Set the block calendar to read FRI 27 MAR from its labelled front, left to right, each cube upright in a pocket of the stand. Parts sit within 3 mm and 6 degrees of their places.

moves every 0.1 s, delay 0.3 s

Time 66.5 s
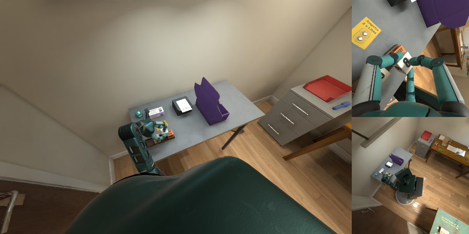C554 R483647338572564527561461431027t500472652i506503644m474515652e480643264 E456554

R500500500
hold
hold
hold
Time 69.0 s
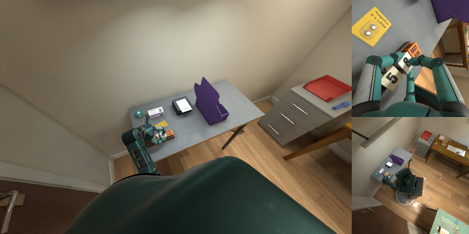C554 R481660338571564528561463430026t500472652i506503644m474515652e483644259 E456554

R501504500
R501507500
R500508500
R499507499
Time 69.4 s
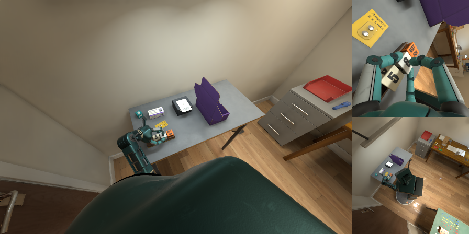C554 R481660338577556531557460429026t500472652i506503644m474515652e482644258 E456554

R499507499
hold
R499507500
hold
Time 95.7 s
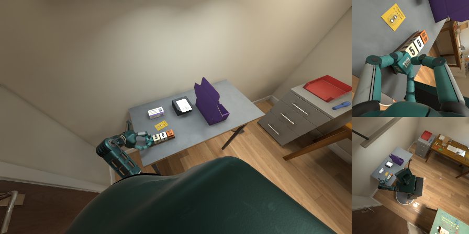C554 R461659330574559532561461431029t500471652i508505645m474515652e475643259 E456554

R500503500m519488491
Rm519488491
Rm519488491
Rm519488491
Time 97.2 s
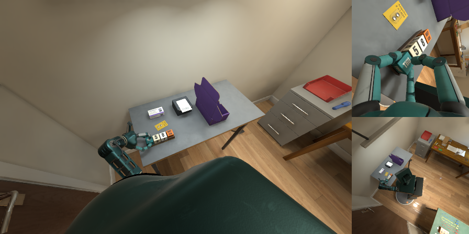C554 R461662330574559532561461431033t500468652i510506645m472516652e476643258 E456554

Ri515509504m498501500
Ri509505502
hold
Ri503502501
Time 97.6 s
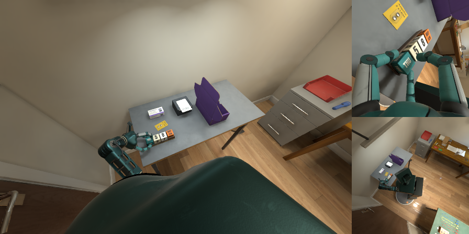C554 R461662330574559532561461431057t500461652i527515651m465520652e476643258 E456554

hold
hold
R500494500
R500489500
R500484500
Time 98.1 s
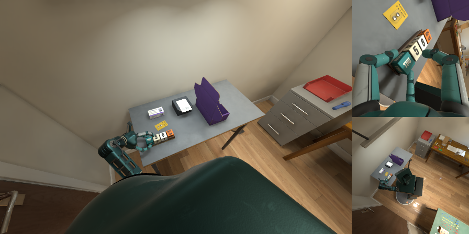C554 R461662330574559532561461431062t500461652i534519652m466520652e476643258 E456554

R498482498
R492483491500497500500
R483486483500493499500
R475485472500489499500
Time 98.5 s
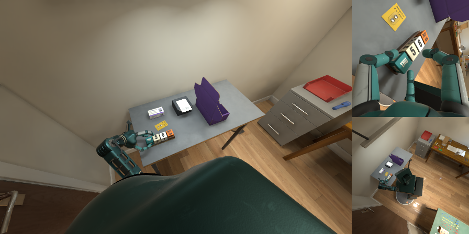C554 R461657330574559532561461431062t500461652i534520652m466520652e474642260 E456554

R470483466500486499500
R471484467500487500500
R476486473499489500500
R482490481499492500500
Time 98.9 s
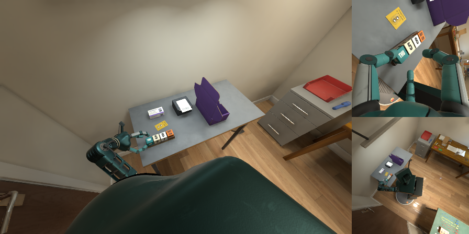C554 R453650321570559541569460439062t500461652i534520652m466520652e472643255 E456554

R488494487500495500500
R493497492500497500500
R496498495
hold
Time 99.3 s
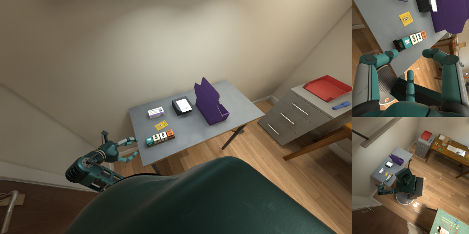C554 R443645311563559551577460450062t500461652i534520652m466520652e470642252 E456554

hold
hold
hold
hold
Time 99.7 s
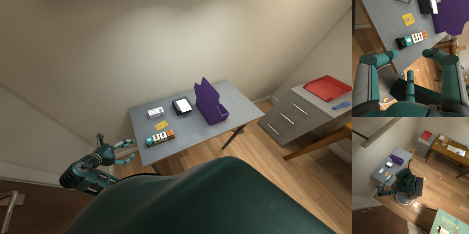C554 R442644309562559552578460452062t500461652i534520652m466520652e469642252 E456554

hold
hold
hold
hold
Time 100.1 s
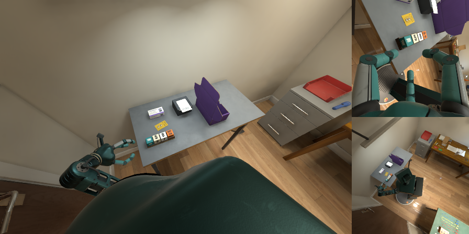C554 R442644310562559552578460452062t500461652i534520652m466520652e469642252 E456554

hold
hold
hold
hold
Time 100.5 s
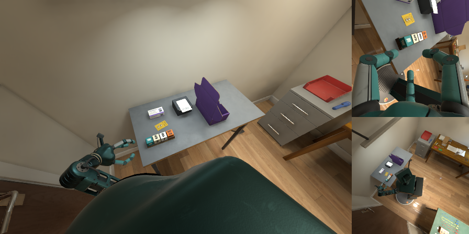C554 R442644310562559552578460452062t500461652i534520652m466520652e469642252 E456554

done
